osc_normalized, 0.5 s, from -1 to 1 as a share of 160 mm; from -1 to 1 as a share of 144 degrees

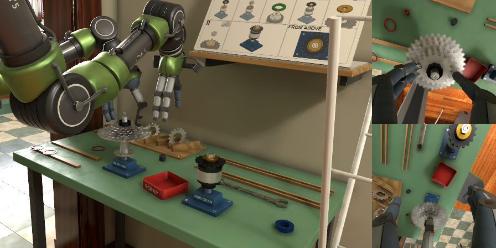R 584 12 200, 0 0 -100, -79 -61 0, 126, tips 0 -75 146, 12 74 147, -12 74 147. L 520 142 149, -1 0 -100, 46 -89 -1, 73, tips 0 46 145, 12 -44 147, -12 -45 147. Base. Camera 50 -757 435, 58 76 -28, 80 -60 5

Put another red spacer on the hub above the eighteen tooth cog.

[0.000, 0.000, 0.000, 0.000, 0.000, 0.000, -1.00, 0.000, 0.000, 0.000, 0.000, 0.000, 0.000, 0.000, 0.000, 0.000, 0.003, -0.003, 0.206, 0.000, 0.000, 0.000, -0.17, 0.000, 0.000, 0.000, 0.000, 0.000, 0.000, 0.000, 0.000, 0.000, 0.000, 0.000, 0.000]
